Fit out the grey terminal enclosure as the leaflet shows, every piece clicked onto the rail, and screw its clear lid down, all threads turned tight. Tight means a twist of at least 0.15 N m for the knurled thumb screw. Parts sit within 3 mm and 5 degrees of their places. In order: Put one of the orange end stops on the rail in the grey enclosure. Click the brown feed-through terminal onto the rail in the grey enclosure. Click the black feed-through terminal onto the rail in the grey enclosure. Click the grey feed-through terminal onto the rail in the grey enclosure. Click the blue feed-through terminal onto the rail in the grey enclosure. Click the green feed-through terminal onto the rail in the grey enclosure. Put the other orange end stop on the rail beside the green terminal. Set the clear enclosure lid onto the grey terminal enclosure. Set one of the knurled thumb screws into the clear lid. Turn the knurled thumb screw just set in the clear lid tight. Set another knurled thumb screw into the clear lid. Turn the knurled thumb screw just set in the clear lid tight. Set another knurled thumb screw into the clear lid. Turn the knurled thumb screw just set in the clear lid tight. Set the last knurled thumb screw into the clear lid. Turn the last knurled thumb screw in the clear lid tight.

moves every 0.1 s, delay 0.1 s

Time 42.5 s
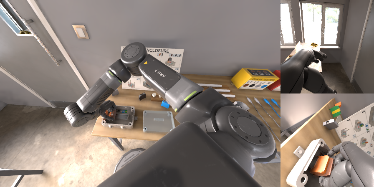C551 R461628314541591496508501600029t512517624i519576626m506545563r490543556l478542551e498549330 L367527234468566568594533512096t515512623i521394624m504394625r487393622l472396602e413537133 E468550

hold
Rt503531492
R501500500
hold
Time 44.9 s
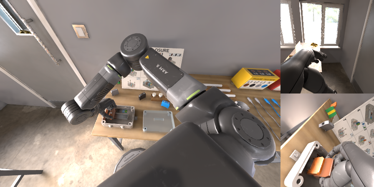C551 R460624314535594496512500599030t510515624i516575626m506545563r490543556l478542551e498543330 L367526234468566568594533512096t515512623i521394624m504394625r487393622l472396602e412537133 E468550

R499507500
R499504499
R499503499
hold
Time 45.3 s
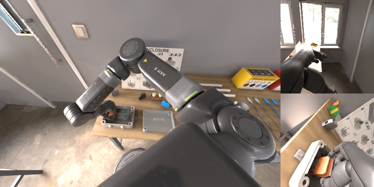C551 R460627314535594496512499599029t508516624i515576626m506545563r490543556l478542551e497546330 L367526234468566568594533512096t515512623i521394624m504394625r487393622l472396602e412537133 E468550

R500502500
hold
hold
R500501500t504523495i503475494
R500503501t506534490i505465488
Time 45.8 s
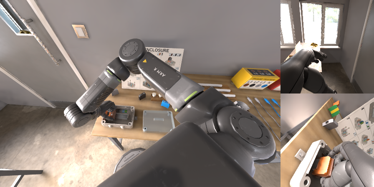C551 R459628314535594497512499599029t508516624i515576626m506545563r490543556l478542551e497546329 L367526234468566568594533512096t515512623i521394624m504394625r487393622l472396602e412537133 E468550

R499507501t506535490i505464488
R499512501t507536489i504462487
R498516500i499464487
R499520500t511536490i500463487
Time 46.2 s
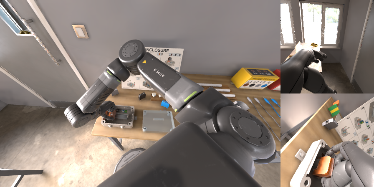C551 R459629314535594497513498599028t506517623i520575626m506545563r490543556l478542551e496547330 L367526234468566568594533512096t515512623i521394624m504394625r487393622l472396602e412537134 E468550

R502519499
R502519499
R499501503500500500500
hold
